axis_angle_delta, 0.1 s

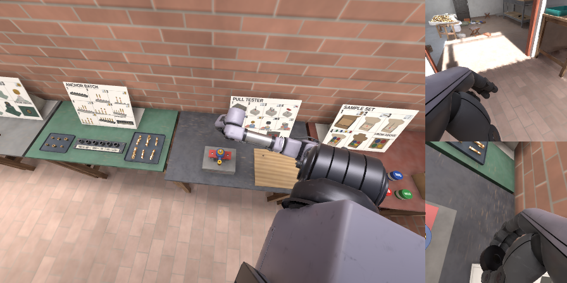R 357 -470 1001, -26 -21 -94, 96 -9 -25, 36, tips 15 23 124, 23 73 126, 5 74 126, -13 67 122, -32 67 110. L 231 327 981, 50 12 -86, 35 -93 7, 96, tips 15 12 123, 26 -105 124, 5 -106 125, -16 -106 122, -40 -102 103. Base. Head -59 63. Camera 192 -54 1748, 23 -39 -89, -86 -51 0

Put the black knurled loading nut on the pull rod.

right position: 0.7 0.7 0.8; rotation: -0.06 0.28 0.96 20.3; gripper: 2.1; thumb: 0.6 3.9 -1.6; index: -0.2 -2.5 -0.7; middle: 0.0 -1.6 -0.5; ring: 0.0 0.0 0.0; little: 0.0 0.0 0.0
left position: 0.0 0.0 0.0
base: 0.0 0.0 0.0
head: 0.1 0.0
